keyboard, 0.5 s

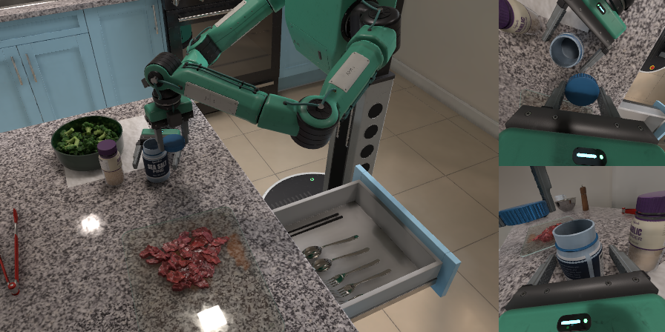R -266 806 969, -4 15 -99, -100 0 4, 100. L -203 716 952, 0 100 0, 87 0 50, 58. Camera 994, 0 64 77, 100 0 0

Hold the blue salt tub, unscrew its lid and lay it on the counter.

R> d2 r27 w85 L> d44 f77 s19 e28 x7
